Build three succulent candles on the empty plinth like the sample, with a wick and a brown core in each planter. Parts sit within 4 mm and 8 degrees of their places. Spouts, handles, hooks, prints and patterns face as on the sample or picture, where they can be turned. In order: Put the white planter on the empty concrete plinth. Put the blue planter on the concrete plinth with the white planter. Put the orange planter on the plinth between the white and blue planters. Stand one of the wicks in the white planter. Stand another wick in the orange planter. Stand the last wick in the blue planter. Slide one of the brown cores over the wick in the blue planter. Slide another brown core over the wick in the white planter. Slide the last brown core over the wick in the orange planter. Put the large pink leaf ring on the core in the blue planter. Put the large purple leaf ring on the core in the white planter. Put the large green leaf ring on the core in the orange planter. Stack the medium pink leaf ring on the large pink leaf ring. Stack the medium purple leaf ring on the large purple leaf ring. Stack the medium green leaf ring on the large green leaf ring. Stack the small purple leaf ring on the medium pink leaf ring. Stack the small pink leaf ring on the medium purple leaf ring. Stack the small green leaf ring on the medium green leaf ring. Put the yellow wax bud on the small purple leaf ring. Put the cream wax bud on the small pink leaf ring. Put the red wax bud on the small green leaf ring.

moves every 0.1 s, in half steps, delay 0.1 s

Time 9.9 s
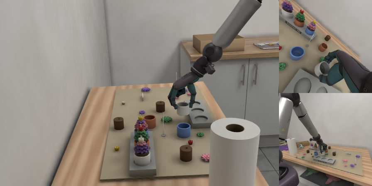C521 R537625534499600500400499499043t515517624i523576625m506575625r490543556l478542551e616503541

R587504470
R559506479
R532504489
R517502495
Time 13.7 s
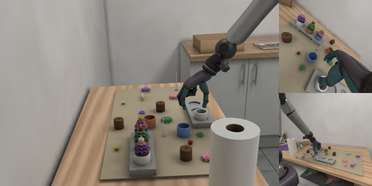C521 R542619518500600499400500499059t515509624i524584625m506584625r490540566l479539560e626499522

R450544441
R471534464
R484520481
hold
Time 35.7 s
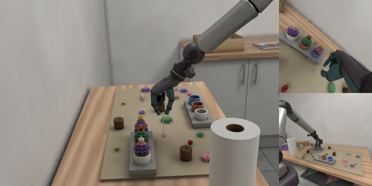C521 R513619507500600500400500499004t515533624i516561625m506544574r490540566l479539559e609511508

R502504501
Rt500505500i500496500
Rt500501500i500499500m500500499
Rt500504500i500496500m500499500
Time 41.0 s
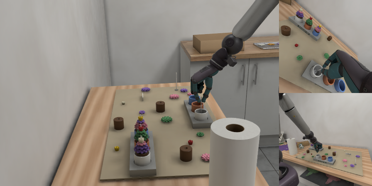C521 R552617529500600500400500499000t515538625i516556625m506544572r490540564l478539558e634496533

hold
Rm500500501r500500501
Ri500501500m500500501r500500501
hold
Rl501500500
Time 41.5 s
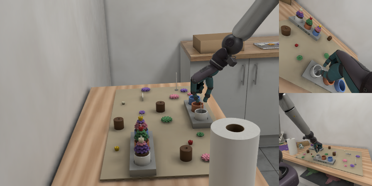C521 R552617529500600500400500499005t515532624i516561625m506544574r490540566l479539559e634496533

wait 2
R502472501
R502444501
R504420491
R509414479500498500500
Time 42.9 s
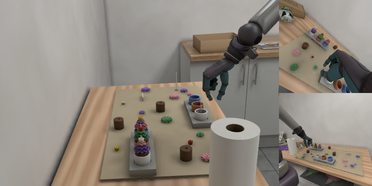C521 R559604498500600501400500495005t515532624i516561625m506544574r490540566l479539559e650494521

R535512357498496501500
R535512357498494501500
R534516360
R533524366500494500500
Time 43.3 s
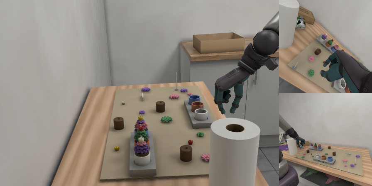C521 R564606475500600500400500492005t515532624i516561625m506544574r490540566l479539559e652496510

R528530391
R520534422
R512528455
R506518478
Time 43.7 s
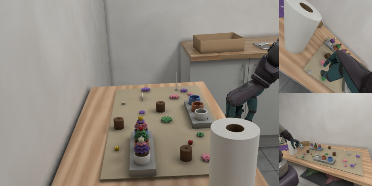C521 R568611457500600501400500490005t515532624i516561625m506544574r490540566l479539559e653500497

R504510491
hold
R502500499
hold
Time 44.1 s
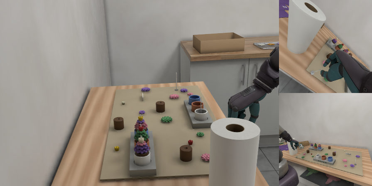C521 R568613455500600501400500490005t515532624i516561625m506544574r490540566l479539559e653502493

hold
R502518501
R502536501
R502548501
R502544501
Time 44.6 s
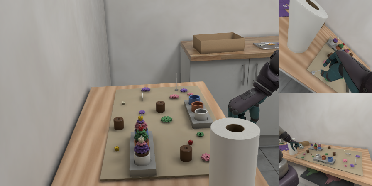C521 R568616455500600500400500490005t515532624i516561625m506544574r490540566l479539559e653503491

R503530503498500501500
hold
hold
R501500502t500505500i500496500
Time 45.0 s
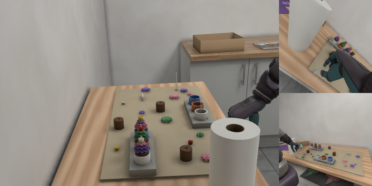C521 R569621455500600500400500490005t515532624i516561625m506544574r490540566l479539559e652506486

hold
Rt500502500i500499500
Rt500502500i500499500m500500499r500500499
Rt499500500m500499500r499500500
Rt500502500i500499500m500500499r500500499
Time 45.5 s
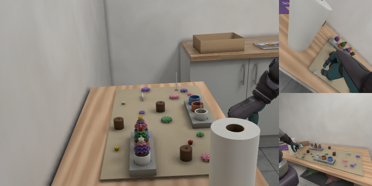C521 R569621455500600500400500490000t515536625i516558625m506544574r490540566l479539559e652506486

Ri500499500m500500499l500500499
Rt500501500m500500501r500500501l500500501
Rm500500501r500500501l500500501
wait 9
Rt500505500i501495500
hold
Rt500505500i501495500
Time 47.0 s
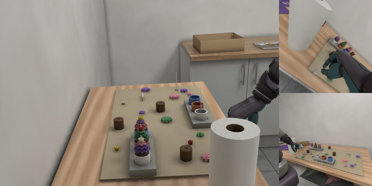C521 R569621455500600500400500490000t515539625i516555626m506544574r490540566l479539560e652506486

Rt500502499i500498499r500500499l500500499
Rm500500499
Ri500499499r500500498
Rm500500498
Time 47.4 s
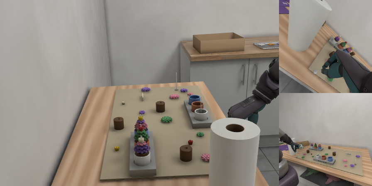C521 R569621455500600500400500490000t515538625i517552626m506544574r490540566l478539559e652506486

hold
hold
R500478515
R496458530
R490440561
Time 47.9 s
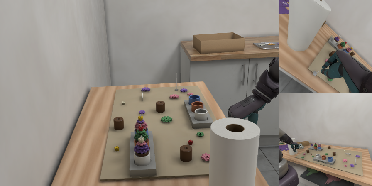C521 R568620456500600500400500490000t515538625i517552626m506544572r490540564l478539559e652506487

R484436592500502500500
R480436616499504498500
R477438625
R478440629500504500500
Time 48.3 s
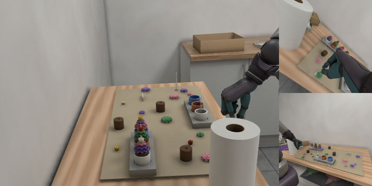C521 R566610470500600500400500491000t515538625i517552626m506544572r490540564l478539559e652499501

R478440629
R478440629500504500500
R478440629
R478440631500504500500
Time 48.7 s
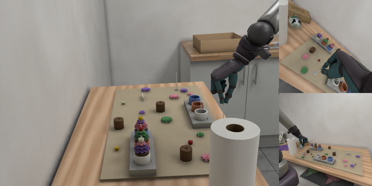C521 R562600491500600499400500493000t515538625i517552626m506544572r490540564l478539559e653494520

R478440631
R476442631502504499500
R476446631502504499500e527504561
R475460634
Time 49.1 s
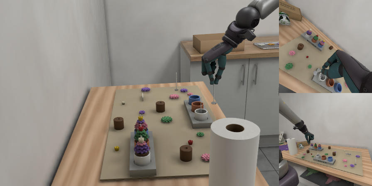C521 R558590512500600499400500495000t515538625i517552626m506544572r490540564l478539559e658493535

R476478631500504500500
R482498607
R488514576
R494522552e473496435
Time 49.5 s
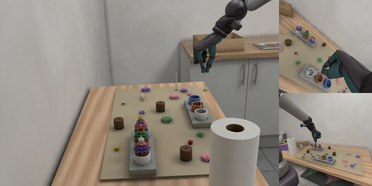C521 R554587531501600499400501497000t515538625i517552626m506544572r490540564l478539559e659494540

R493524541e464498402
R492524540e459502399
R490532540501502502500e449508415
R490548544e431512430
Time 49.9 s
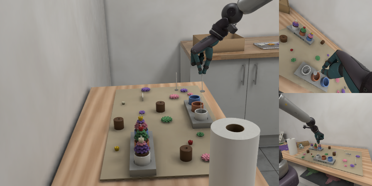C521 R553591538501600500400501497000t515538625i517552626m506544572r490540564l478539559e655493528

R491564550e412516439
R493568550e412518460
R493562541e425516484
R496544530501502502500
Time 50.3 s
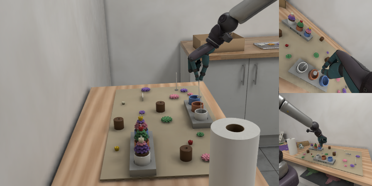C521 R551601545501600500400501498000t515538625i517552626m506544572r490540564l478539559e642495517

R499526519
R501512510
hold
hold
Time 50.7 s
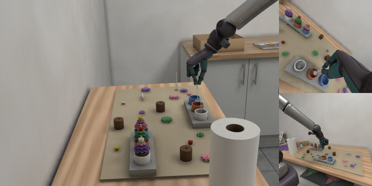C521 R551605548500600500400500499000t515538625i517552626m506544572r490540564l478539559e636497517

hold
R502502499
R503518497
R504538493
R503550495
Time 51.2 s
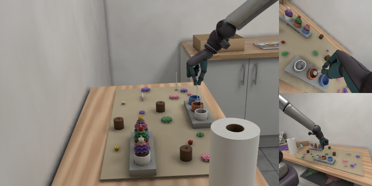C521 R550606548500600500400500499000t515538625i517552626m506544572r490540564l478539559e635497517

R503550497
R502540499
R502528501
R505518505
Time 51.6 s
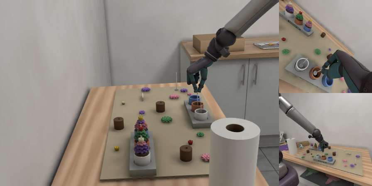C521 R551614547500600500400500499000t515538625i517552626m506544572r490540564l478539559e629499517

R507510509t501503499l500500499
Rt500501500i500501500l500500499
Rt500499500l500500501
Rt500497500i500504501l500500501
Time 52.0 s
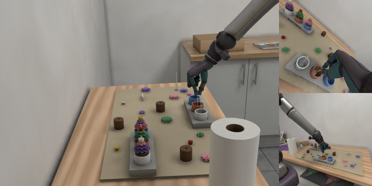C521 R551617548500600500400500499000t515538625i517552626m506544572r490540564l478539558e626500517

Rt500495500i499507501
Rt500492499i497516501m500500501r500500501
Rt500495499i498512500l501500500
Rt500499499i499506499m500500502r500500501
